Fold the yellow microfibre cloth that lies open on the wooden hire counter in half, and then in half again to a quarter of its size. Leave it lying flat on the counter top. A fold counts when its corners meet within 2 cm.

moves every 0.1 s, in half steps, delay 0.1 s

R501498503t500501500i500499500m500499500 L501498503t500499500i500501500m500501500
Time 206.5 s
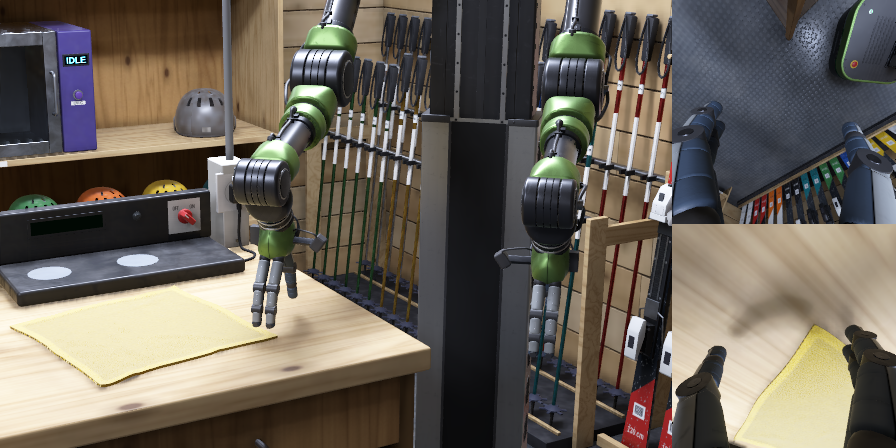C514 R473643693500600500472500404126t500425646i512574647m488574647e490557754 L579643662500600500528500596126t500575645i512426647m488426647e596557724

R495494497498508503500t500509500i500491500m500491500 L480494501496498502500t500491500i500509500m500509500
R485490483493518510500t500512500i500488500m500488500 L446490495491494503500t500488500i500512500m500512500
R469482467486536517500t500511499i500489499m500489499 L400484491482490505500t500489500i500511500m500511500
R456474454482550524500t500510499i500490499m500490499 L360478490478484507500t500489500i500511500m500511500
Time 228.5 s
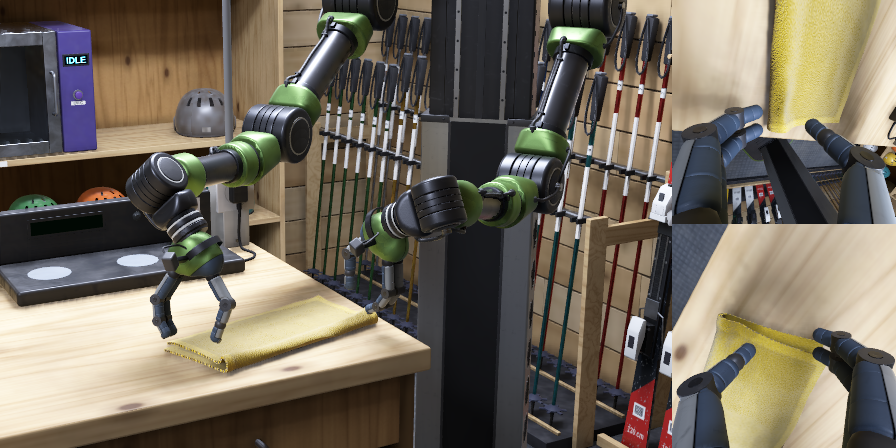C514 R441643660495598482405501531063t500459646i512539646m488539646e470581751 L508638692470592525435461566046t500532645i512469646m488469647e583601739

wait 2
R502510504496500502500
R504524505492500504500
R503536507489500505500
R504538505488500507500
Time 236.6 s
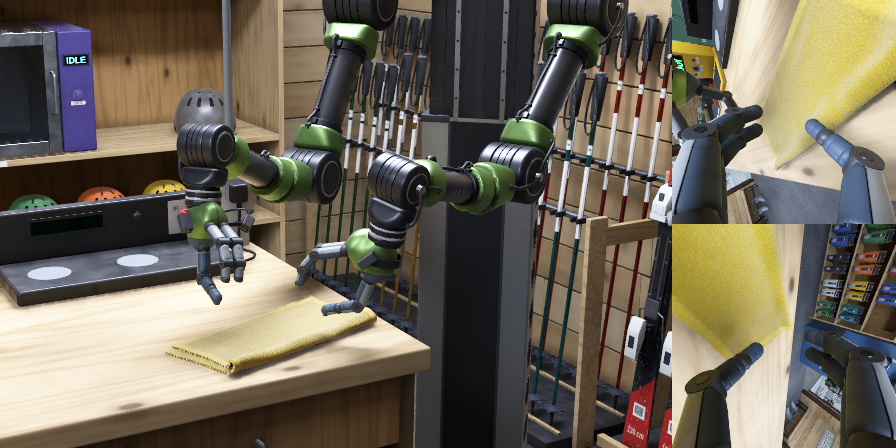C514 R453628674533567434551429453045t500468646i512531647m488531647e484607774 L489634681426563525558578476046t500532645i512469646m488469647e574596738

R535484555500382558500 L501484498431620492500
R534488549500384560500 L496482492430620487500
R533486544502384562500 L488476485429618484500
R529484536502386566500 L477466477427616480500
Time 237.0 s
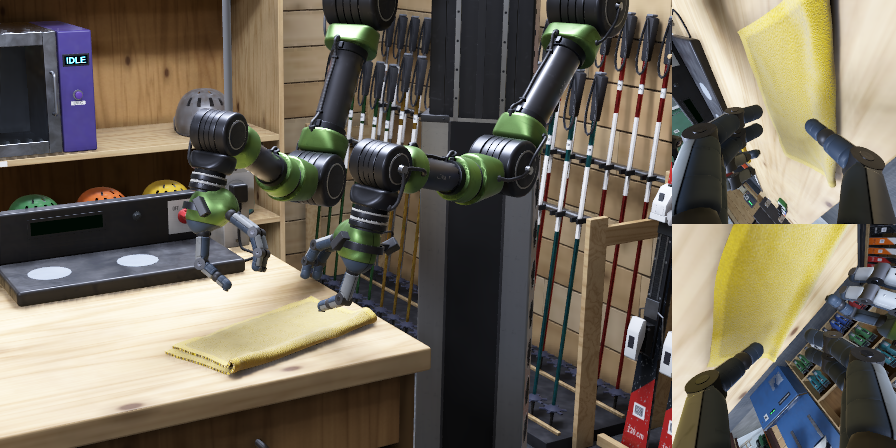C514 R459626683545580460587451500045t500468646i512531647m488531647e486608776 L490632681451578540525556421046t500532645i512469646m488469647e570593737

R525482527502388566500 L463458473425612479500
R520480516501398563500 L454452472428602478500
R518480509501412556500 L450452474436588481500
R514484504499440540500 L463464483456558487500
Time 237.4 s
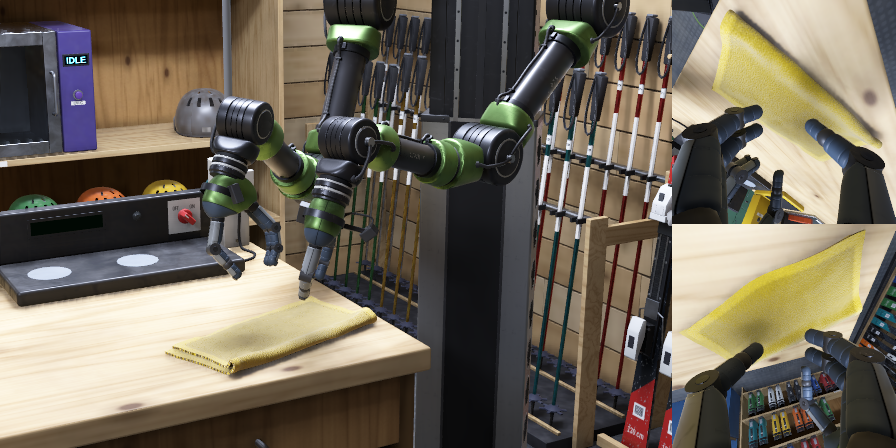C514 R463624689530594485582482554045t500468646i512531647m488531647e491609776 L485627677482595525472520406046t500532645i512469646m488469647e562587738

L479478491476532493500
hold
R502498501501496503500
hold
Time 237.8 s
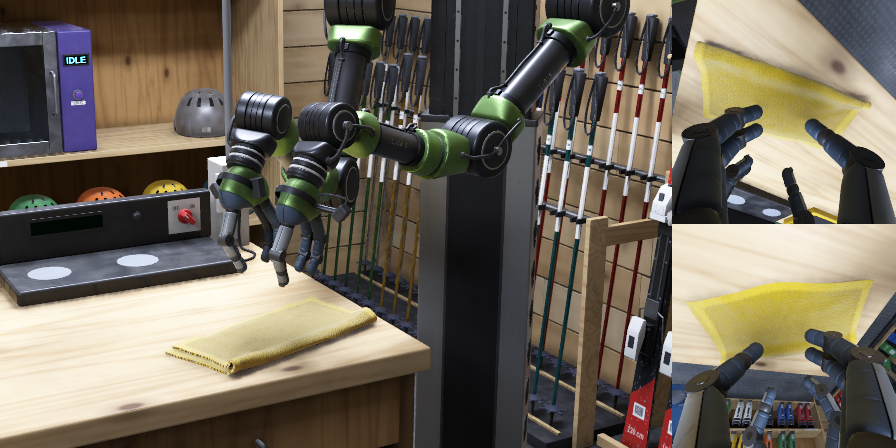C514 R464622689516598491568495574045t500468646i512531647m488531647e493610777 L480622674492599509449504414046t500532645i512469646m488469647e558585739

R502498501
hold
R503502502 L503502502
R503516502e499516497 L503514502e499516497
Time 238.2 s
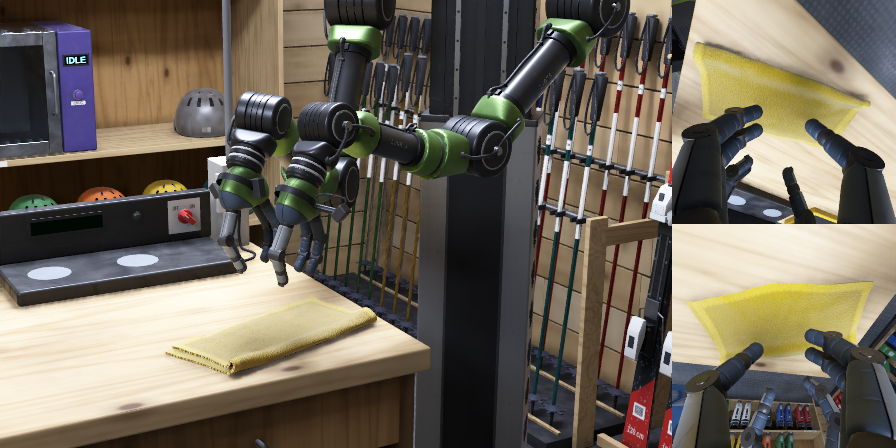C514 R464622689516598492567495574045t500468646i512531647m488531647e493610776 L480622674492599509449504414046t500532645i512469646m488469647e558585739

R503536502e499534497 L503534502e499534497
R503554502e499552497 L503554502e501552498
R502562501e500558500 L503562502e501558498
R502562501e500558500 L503562502e501558498
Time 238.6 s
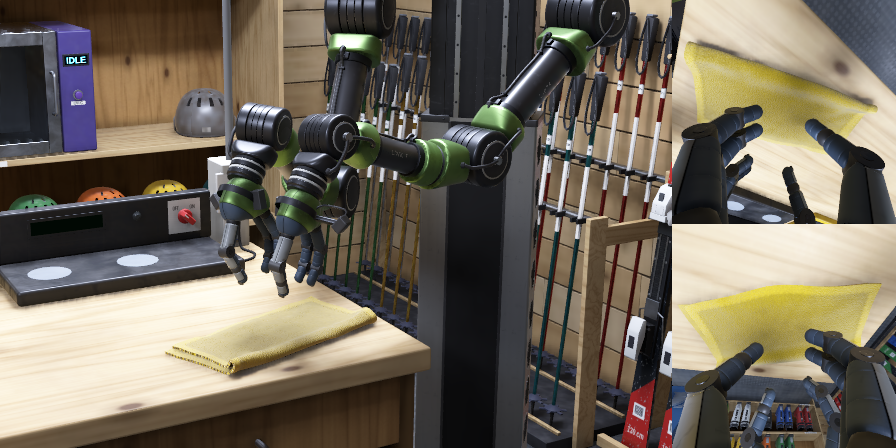C514 R464627689516598492567495574045t500468646i512531647m488531647e493614777 L480627674492599509449504414046t500532645i512469646m488469647e558589739

R502552501e498554496 L503552502e499554497
R503536502e497544493 L503534502e498542496
hold
L502504501
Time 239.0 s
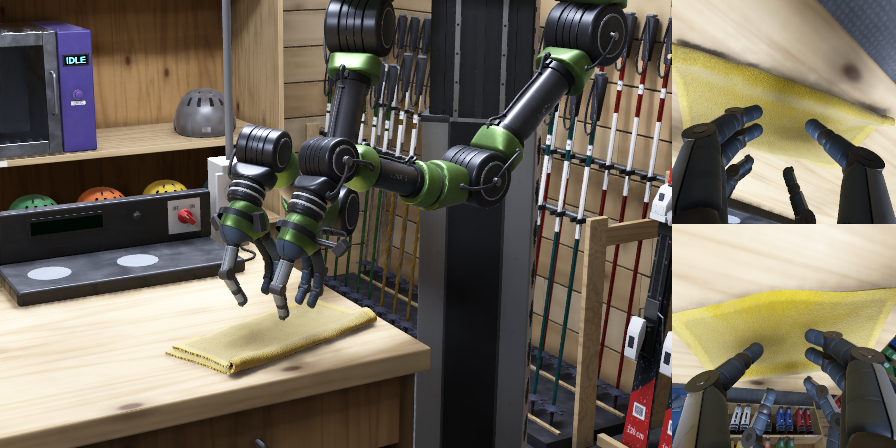C514 R464637689516598492567495574045t500468646i512531647m488531647e493623777 L480637674492599509449504414046t500532645i512469646m488469647e558598739

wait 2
R502498501
hold
R502504501 L503504502
R502530501500502500500 L502530501
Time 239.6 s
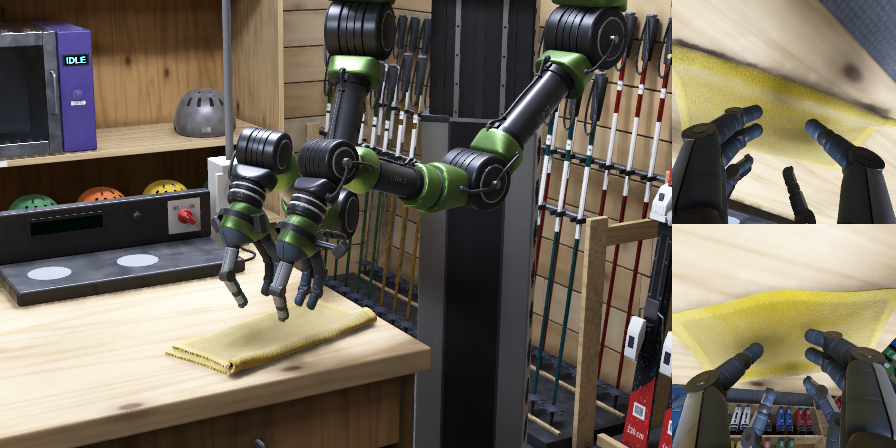C514 R464637689516598492567495574045t500468646i512531647m488531647e493625776 L480637674492599509449504414046t500532645i512469646m488469647e558600739

R504556501 L502556501499502502500
R504570501500504500500 L502572501
R504566501 L502566501
R503544499 L502546501
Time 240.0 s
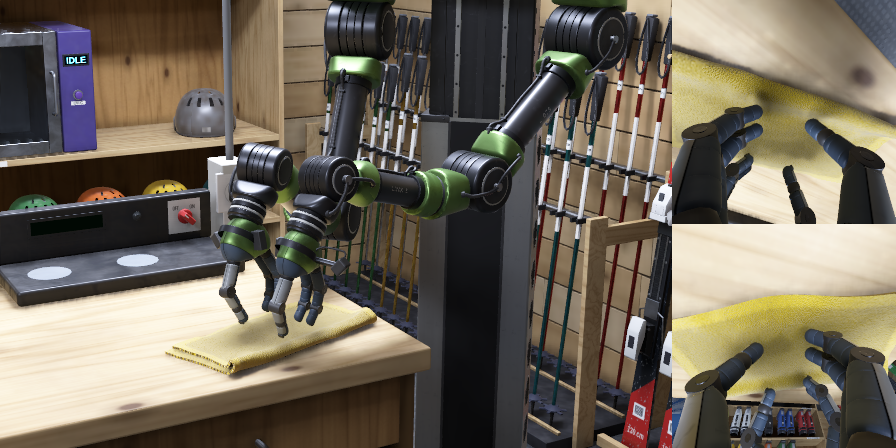C514 R464645689516598492568495573045t500468646i512531647m488531647e494626779 L480645674492599509448504415046t500532645i512469646m488469647e559601740

R502524501t500505500i500495500m500494500 Lt500496500i500504500m500505500
R500508500 L500508500
R499506497t500505500m500494500 L500506500t500496500i500504500m500505500
R498504496503500499500t500505500i500495500m500494500 L498506496t500496500i500504500m500505500
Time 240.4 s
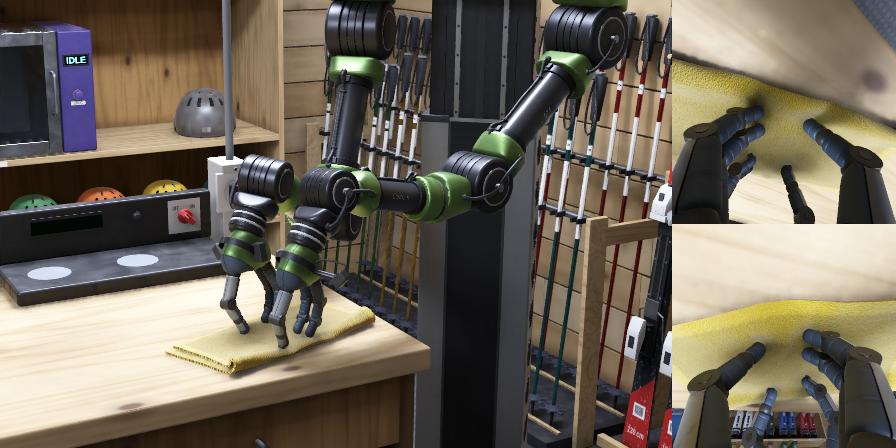C514 R464649689516598491569496573039t500471646i512528647m488526647e495627781 L480649674491599509448503415041t500530645i512471646m488472647e559602740

R496504495t500505500i500495500m500494500 L498506496503500499500t500496500i500504500m500505500
R496504495504500498500t500505500i500495500m500494500 L498506496t500496500i500504500m500505500
R496504495t500505500i500495500m500494500 L498504496504502498500t500496501i500504501m500505500
R498504496t500505500i500495500m500494500 L498504496t500496501i500504501m500505500
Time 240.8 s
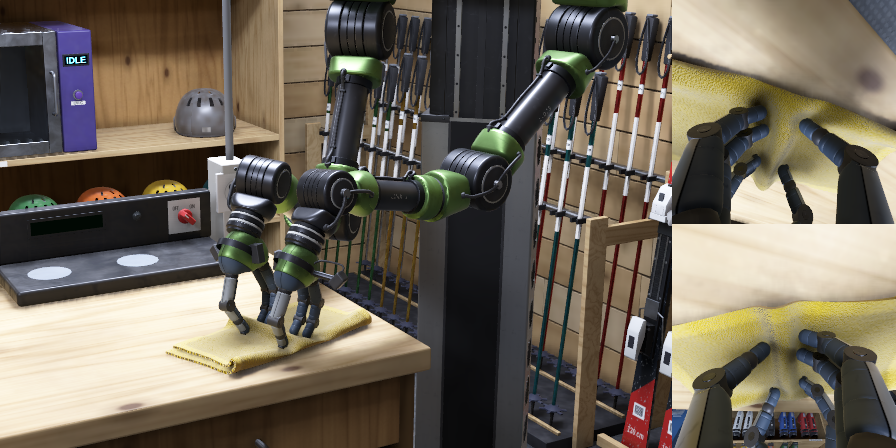C514 R463649688516598492569495572028t500477645i512524647m488520647e494626779 L479649673491599509448504414033t500525645i512473646m488477647e558600739

R498504496502500497500t500505500i500495500m500494499 L496506495t500496500i500505500m500506499
R496504495t500505500i500495500m500494499 L498506496503500499500t500495500i500506500m500506500
R496504495505500496500t500504500i500495500m500494499 L498506496504500498500t500495500i500506500m500505500
R496504495t500504500i500495500m500495500 L498506496i500505500m500505500
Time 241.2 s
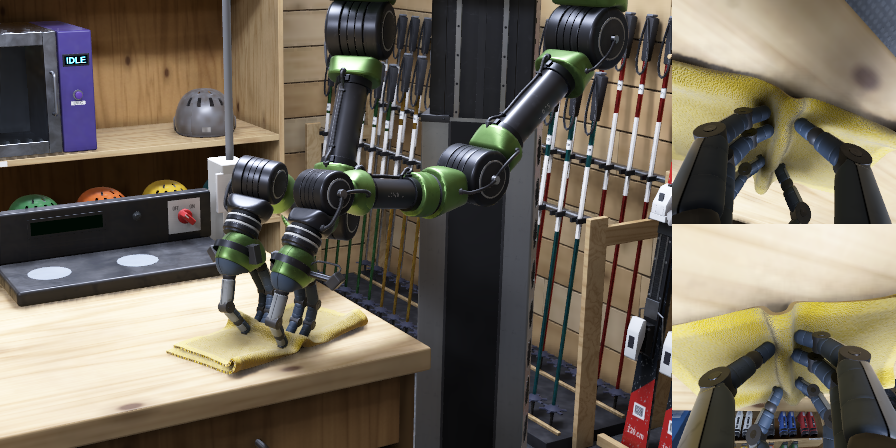C514 R462649687517598493569493572017t500482645i512519647m488514647e493626778 L478649672492599511448505415022t500520645i512478647m488482647e557598738

R495504497505500496500t500504500i500495500m500495500 L498506496504500498500t500496501i500506500m500506500
R495504497505500496500t500504501i500495500m500494500 L498506496504500498500t500496501i500506500m500506500
R495504497505500496500t500504500i500495500m500493499 L499506494504500498500t500496501m500506500
R496504495t500505500i500494500m500492499 L499506494t500495500i500506500m500507499
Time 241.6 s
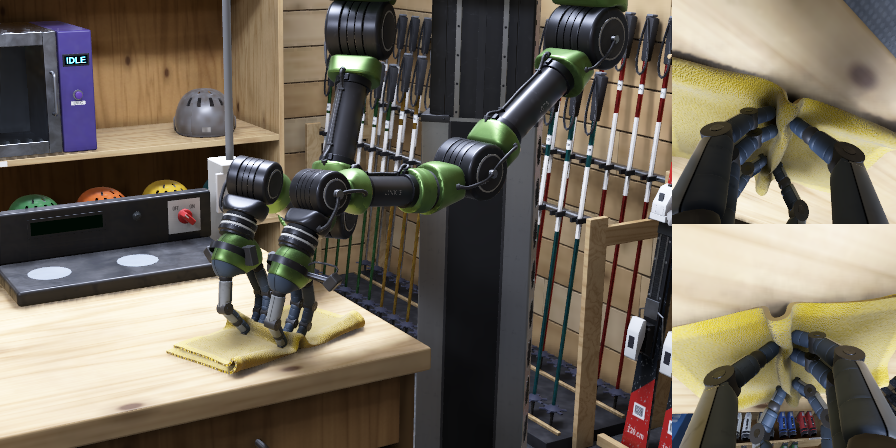C514 R461649686519598495569491572011t500486645i512516647m488513648e492625776 L477649671493599512448507415013t500515645i512482647m488486647e556595736

R496504495t500505500i500493499m500491498 L499506494t500495500i500506500m500508499
R496504495t500499500i500493499m500496498 L498506496501500498500t500494500i500507500m500508499
R496504495t500506497i500492497m500490496 L499506494t500500499i500508499m500503499
Rt500516493i500485494m500483493 Lt500493497i500508497m500509496
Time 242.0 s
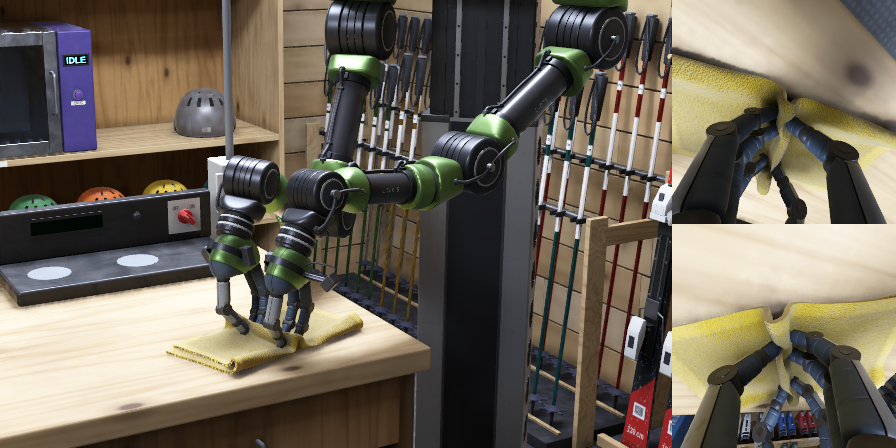C514 R461649685520598496568489572008t500488646i512514648m488511649e491623774 L476648670494599513448508415007t500511646i512485648m488488649e554592735

R497504498t500524488i500480491m500477489 Lt500484493i500515494m500517493
Rt500524487i500479490m500476488 Lt500476487i500520490m500523489
L503506499t500475486i500521490m500524489
hold
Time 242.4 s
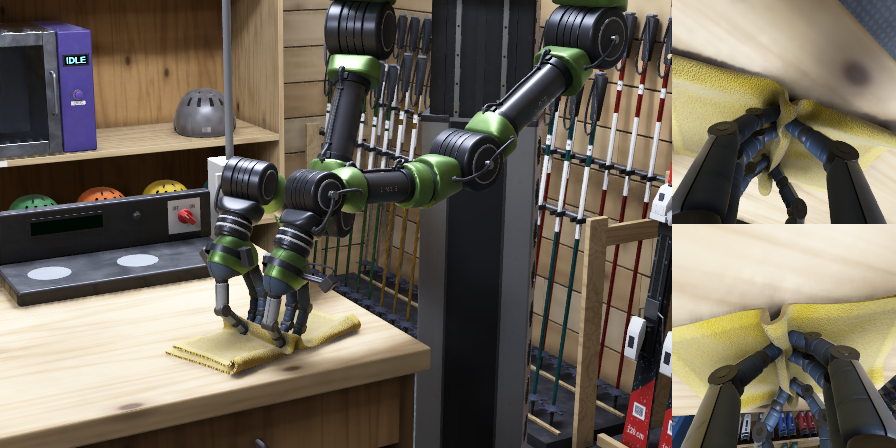C514 R460649684520598496568489572003t500490644i512512647m488510648e491623774 L476649670494599514448509415003t500509645i512488647m488490648e554590734

hold
hold
R501474503 L504476501
R500444500499498502500 L504448498499500502500
R497412493487498508500 L503414492490500508500
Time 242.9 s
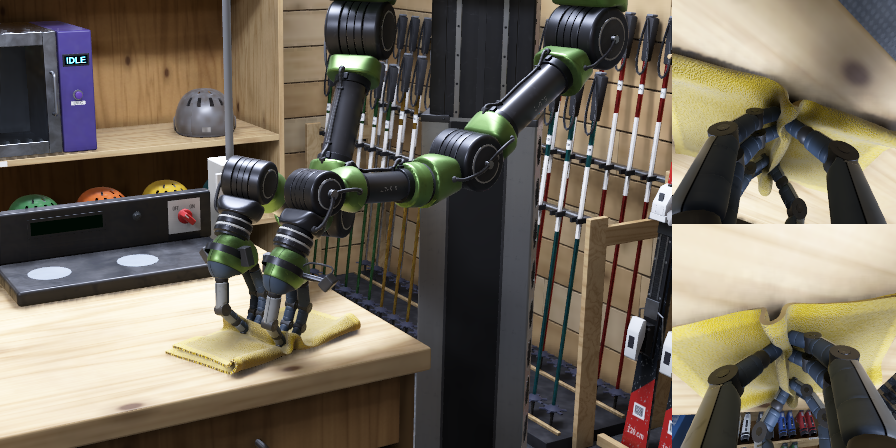C514 R460648684520598497568488572003t500490645i512511647m488509648e491623774 L476648670494599514448509415003t500509645i512488647m488490648e553590734

R496390488474498517500 L500390486477500516500
R495384482458498530500 L498382477462498528500
R493382474446498538500 L497382472451498534500
R491388467438498545500i500481491 L493388467444498540500
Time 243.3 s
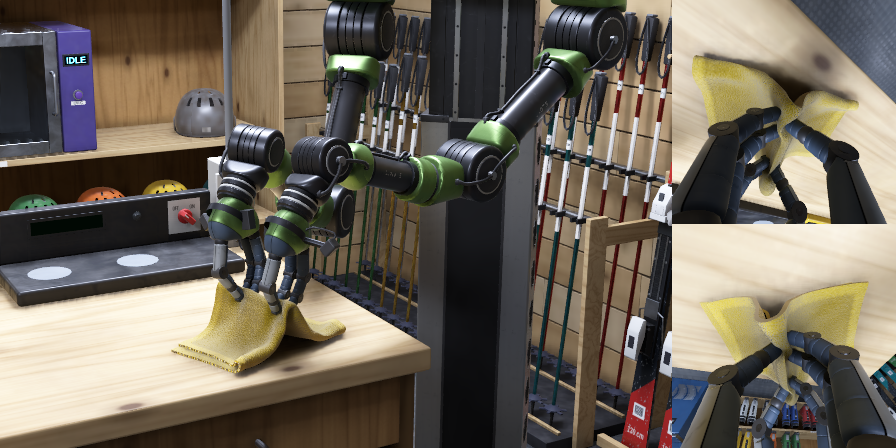C514 R459632681510598483568506573003t500490645i512511646m488509648e491623773 L474632667485599501448493415003t500509645i512489646m488491648e556595736

R487394462434498548500 L491394463442500540500
R489408466439498544500 L492406466446500538500
R490424472448498535500 L494422469454500532500
R494448484464498524500m500478489 L498448482468498522500
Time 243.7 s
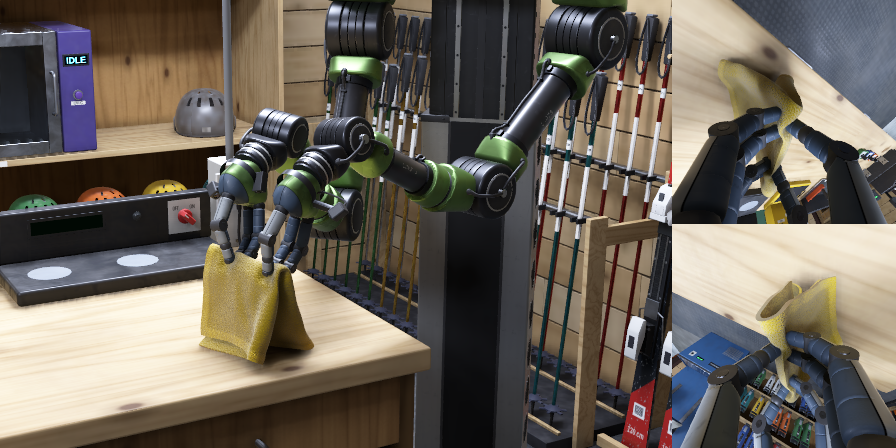C514 R456617676490589455562541567003t500490645i512510646m488508647e495626778 L472617661466591476453462421002t500510645i512489646m488491647e561604742

hold
L502488497
R500496500
L503496499499500502500
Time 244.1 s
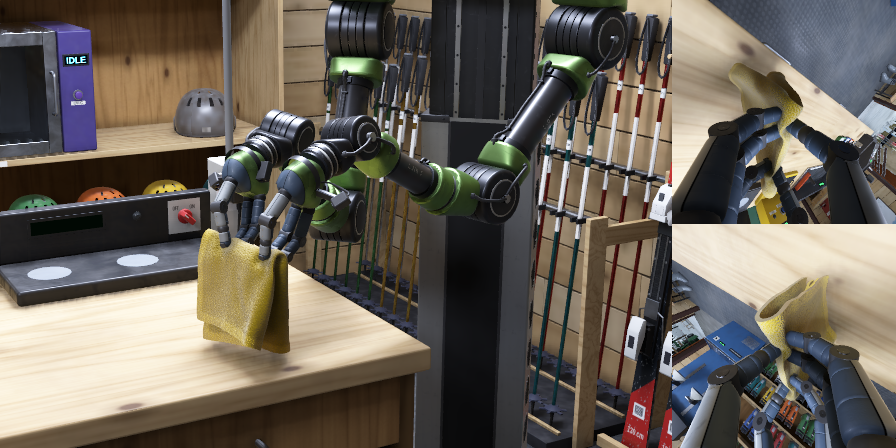C514 R455610673482579442556557560003t500490645i512510646m488508647e497628782 L471611659458583464458447426002t500510645i512489646m488492647e563607743

hold
L504498501
hold
hold
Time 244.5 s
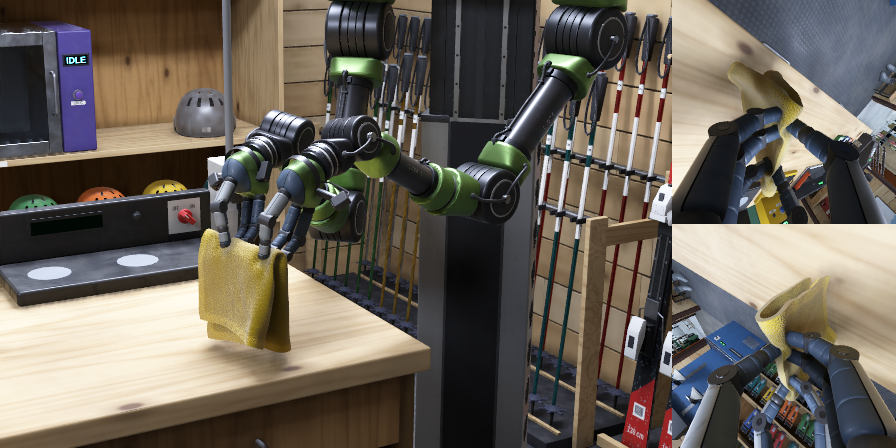C514 R455610673481579442556557560002t500490645i512510646m488508647e497628782 L471610659457583464458447427002t500510645i512489646m488492647e563607743

hold
hold
hold
hold
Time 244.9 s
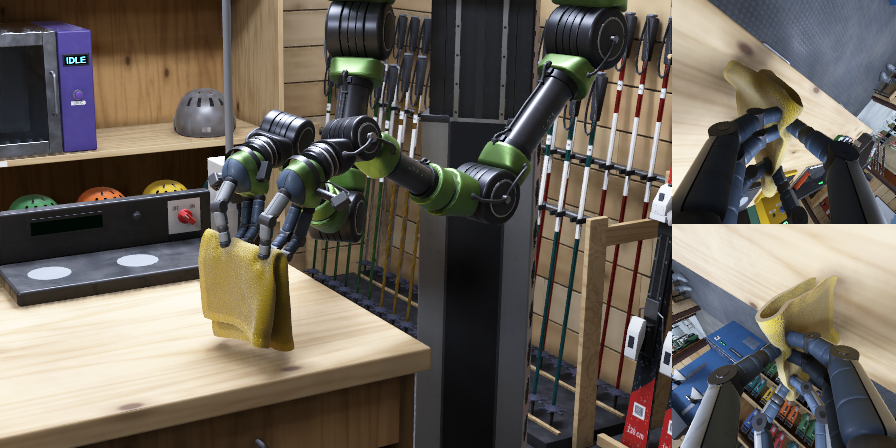C514 R455610673481579442556557560002t500490645i512510646m488508647e497628782 L471610659457583464458447427002t500510645i512489646m488492647e563607744

hold
hold
hold
hold
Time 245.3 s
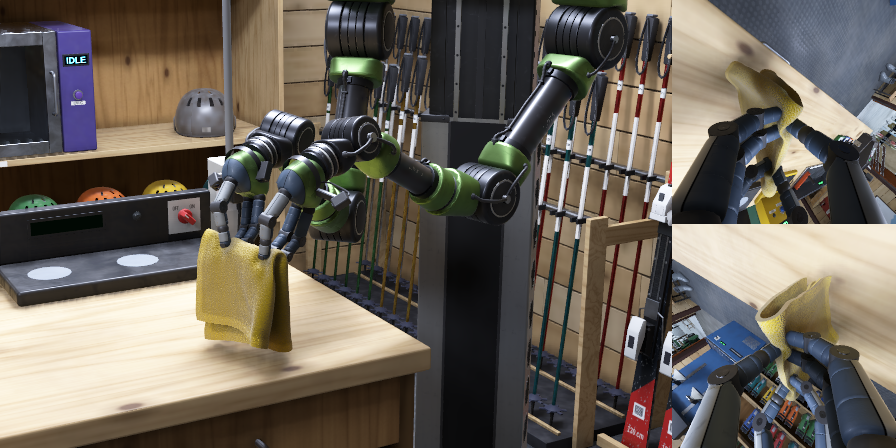C514 R455610673481579442556557560002t500490645i512510646m488508647e497628782 L471610659457583464458447427002t500510645i512489646m488492647e563607744

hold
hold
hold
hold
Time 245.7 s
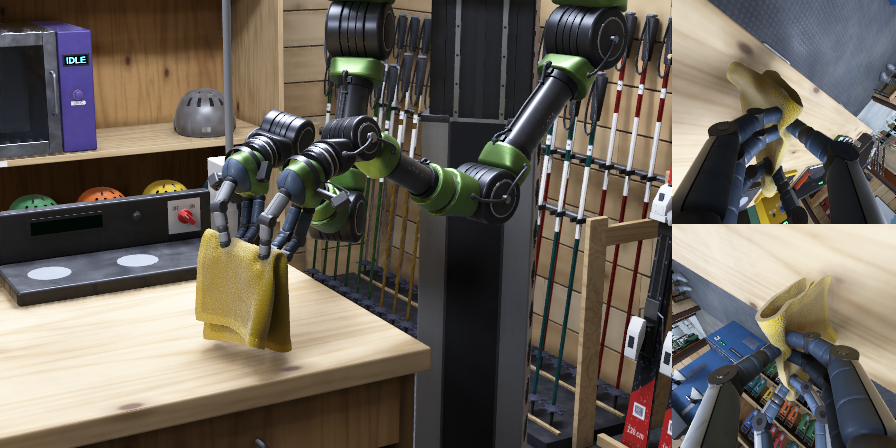C514 R455610673481579442556557560002t500490645i512510646m488508647e497628782 L471610659457583464458447427002t500510645i512489646m488492647e563607744

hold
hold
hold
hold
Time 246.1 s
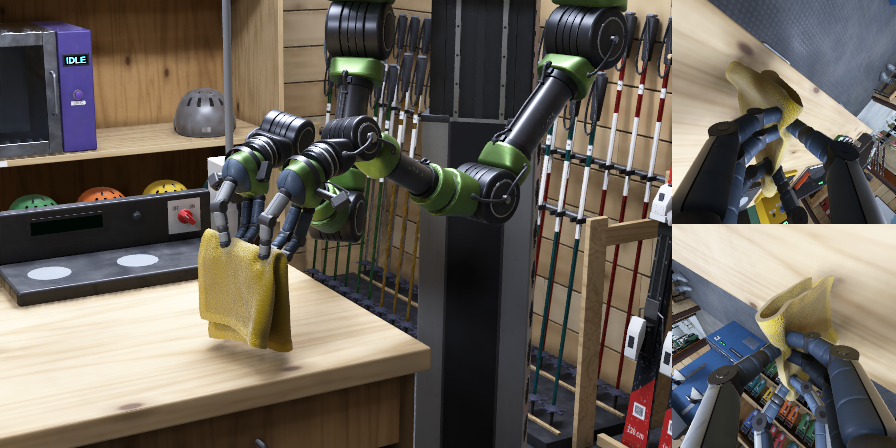C514 R455610673481579442556557560002t500490645i512510646m488508647e497628782 L471610659457583464458447427002t500510645i512489646m488492647e563607744

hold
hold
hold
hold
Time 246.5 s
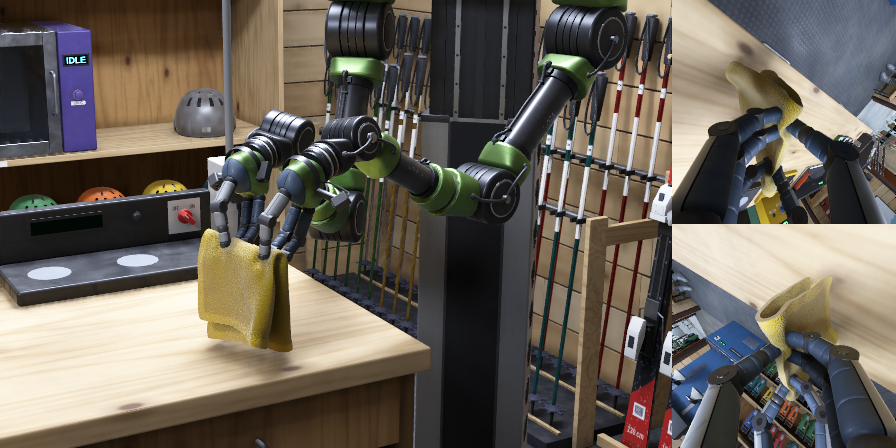C514 R455610673481579442556557560002t500490645i512510646m488508647e497628782 L471610659457583464458447427002t500510645i512489646m488492647e563607744

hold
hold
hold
R510516514 L512516511
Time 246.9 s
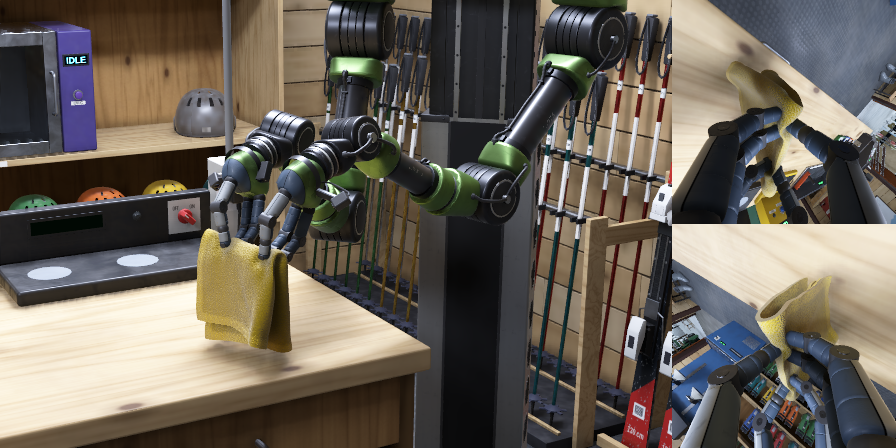C514 R455610673481579442556557560002t500490645i512510646m488508647e497628782 L471610659457583464458447427002t500510645i512489646m488492647e563607744

R521532526 L523532523
R534544542 L538544540
R547544556 L550544555
R554544567 L558544565
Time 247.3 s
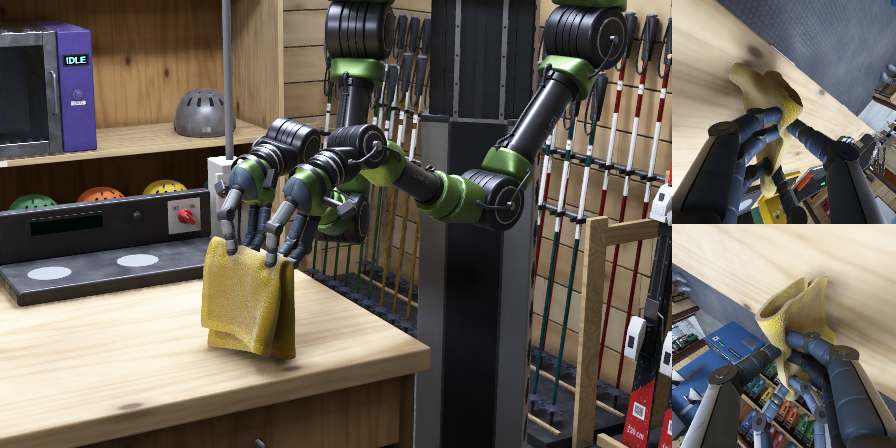C514 R458614675481579442556557560002t500490645i512510646m488508647e499630786 L474614661457583464458447427002t500510645i512489646m488492647e566611746

R561550574 L563548571
R564560577 L565558575
R566570578 L567570576
R565578579 L569580577
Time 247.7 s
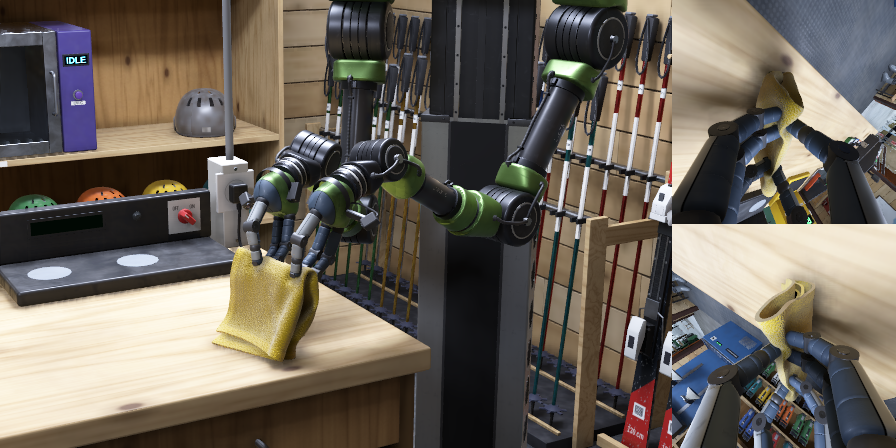C514 R468623687481579442556558560002t500490645i512510646m488508647e504634800 L484623673457583464458447427002t500510645i512489646m488492647e575621755

R563582578 L567582576
R559584573 L563584571
R554584567 L558582565
R548576558 L550576555
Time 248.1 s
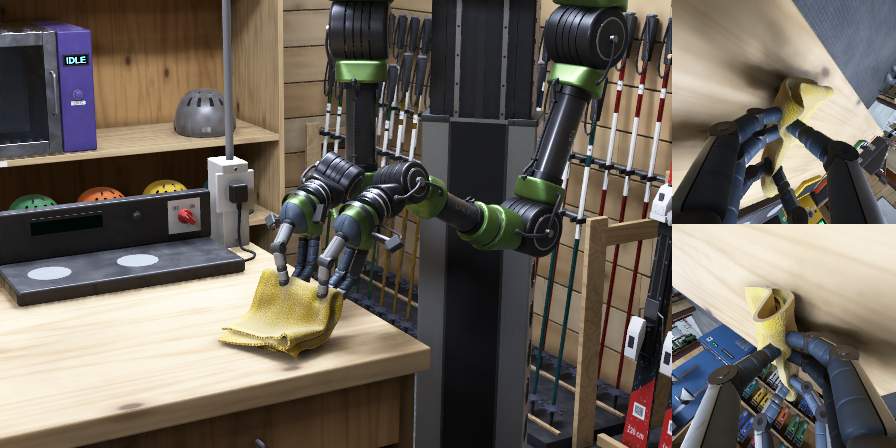C514 R477634698481579442556558560002t500490645i512510646m488508647e509636819 L493634684457583464458447427002t500510645i512489646m488492647e587629766

R540566548 L542564545
R527546532 L529544529
hold
hold
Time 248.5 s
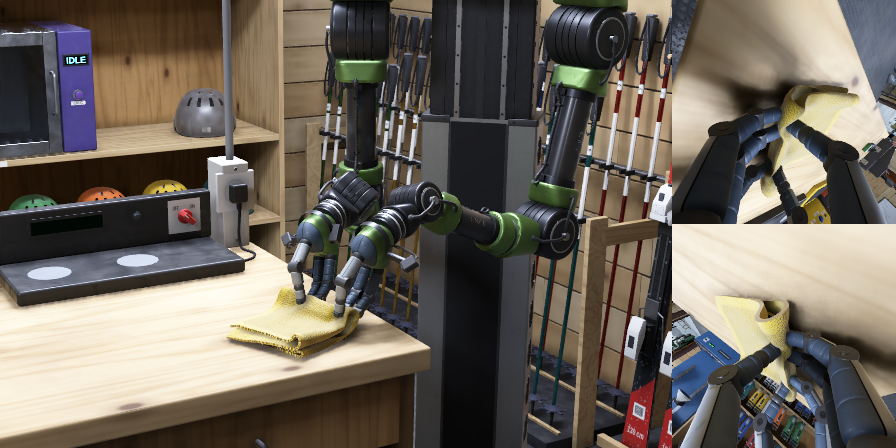C514 R484645706481579442556558560002t500490645i512510646m488508647e509635831 L500645692457583464458447427002t500510645i512489646m488492647e597633774

L503504502
hold
hold
R501500506 L505500503
R503500507t500516491i500488494m500485492 Lt500483490i500512494m500514492
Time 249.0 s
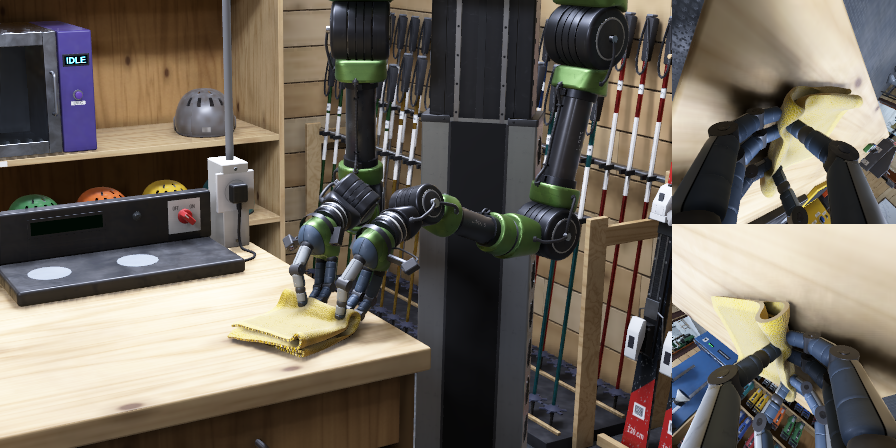C514 R484646706481579442556557560002t500490645i512510646m488508647e509635832 L500646692457583464458447427002t500510645i512489646m488492647e598633775

R504500508t500498498i500504499m500504498 L507500504t500502498i500496499m500496498
R506500509t500482500i500518500m500518499 L507500507t500518500i500483500m500481499
R506500509t500478501i500521501m500520499 L509498508t500522501i500480501m500479500
R508498510t500479501i500518501m500521500 L508496510t500521501i500483501m500480500
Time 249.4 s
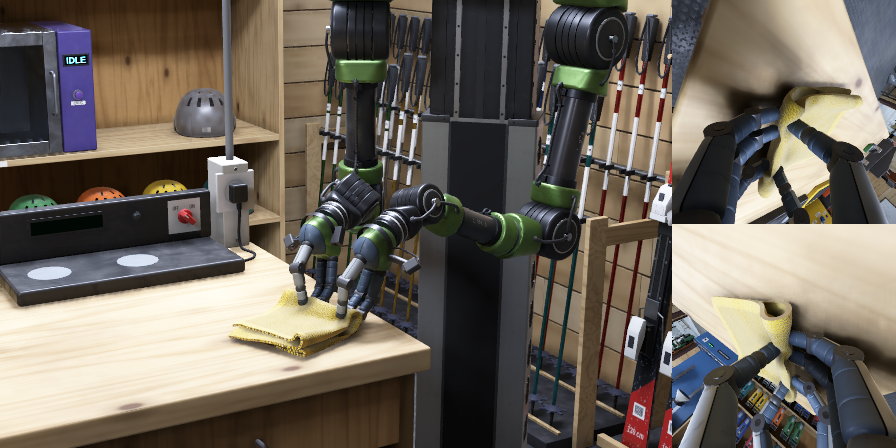C514 R484646707481579442556557560013t500485644i512516646m488514646e509634833 L501646692457583464458447427013t500515644i512484646m488486646e598634775

R509494508t500491500i500508500m500511500 L506492509t500509500i500492500m500490500
R509490508t500498500m500504500 L506490509t500502500m500497500
R509482508i500501500 L507482507
R507472507m500499500 L509472508
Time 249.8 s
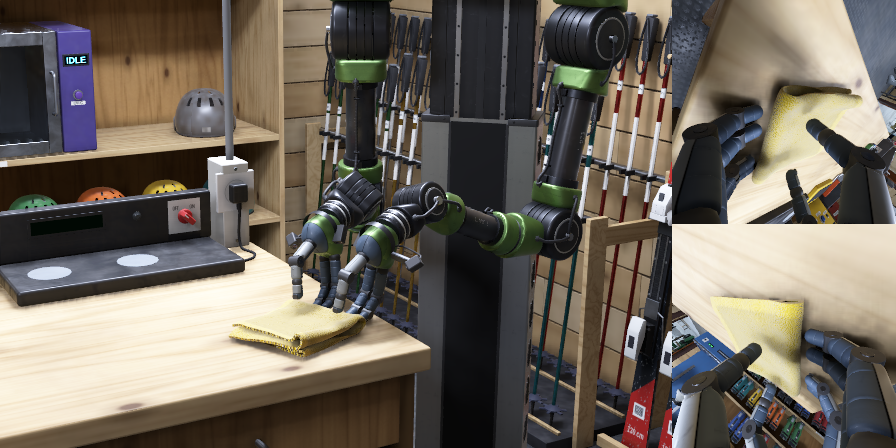C514 R485645708481579442556557560048t500466645i512531646m488532646e509634834 L502645694457583464458447427048t500533645i512469646m488468646e599634776

R506456509 L507456507t500499500
R506444506t500499500i500502500m500501500 L507444507t500501500i500498500m500498500
R504432505 L504432505
R503430502 L502430504
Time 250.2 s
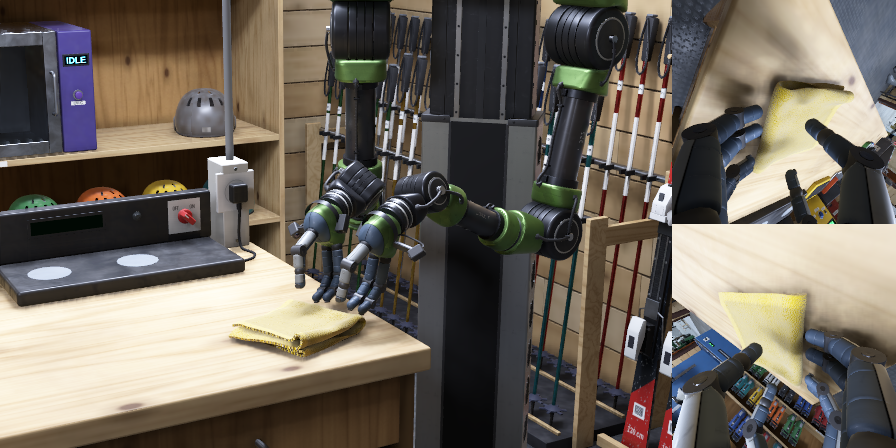C514 R486640709481579442556557560047t500467645i512532646m488531646e509634833 L503640695457583464458447427047t500532646i512468646m488469646e599634776

R503446502 L501446503t500501500
hold
L502488501
L502494501
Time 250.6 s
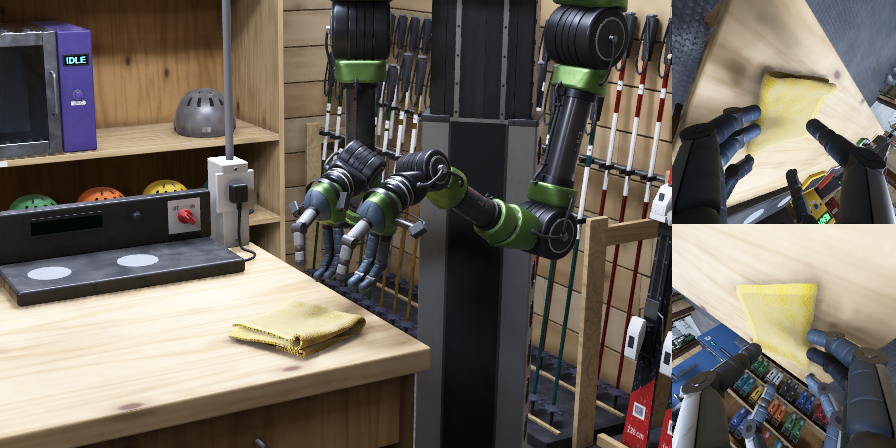C514 R487631709481579442556557560049t500466645i512533646m488532646e509635829 L503631695457583464458447427049t500534645i512467646m488467646e596633774

R501498503
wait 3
R500500500 L500498500
hold
hold
